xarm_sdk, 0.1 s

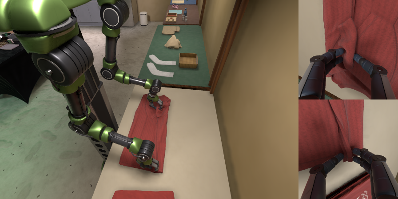R 328 -253 834, 41 0 -91, 91 0 41, 21, tips 0 -20 146, 12 18 147, -12 18 146. L 297 215 845, 35 0 -94, -94 0 -35, 23, tips 0 21 146, 12 -19 147, -12 -19 147. Base. Camera 399 -549 1748, -15 68 -72, 98 17 -5
right.set_servo_cartesian([327.8, -252.9, 834.1, 156.0, 0.1, 89.7])
right.set_gripper_position(141)
right.move_thumb(0.0, -19.7, 145.5)
right.move_index(11.5, 18.4, 146.7)
right.move_middle(-11.5, 18.2, 146.5)
left.set_servo_cartesian([296.5, 215.4, 845.1, -159.8, 0.0, -90.3])
left.set_gripper_position(157)
left.move_thumb(0.0, 21.0, 145.8)
left.move_index(11.5, -19.3, 146.9)
left.move_middle(-11.5, -19.4, 146.6)
base.move(0.0, 0.0, 0.0)

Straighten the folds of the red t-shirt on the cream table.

right.set_servo_cartesian([323.4, -252.2, 834.7, 158.9, 0.0, 89.7])
right.set_gripper_position(197)
right.move_thumb(0.0, -24.8, 145.5)
right.move_index(11.5, 23.5, 146.6)
right.move_middle(-11.5, 23.8, 146.4)
left.set_servo_cartesian([292.5, 215.2, 844.2, -161.8, -0.1, -90.3])
left.set_gripper_position(205)
left.move_thumb(0.0, 25.3, 145.6)
left.move_index(11.5, -24.1, 146.8)
left.move_middle(-11.5, -23.8, 146.5)
base.move(0.1, 0.0, 0.0)
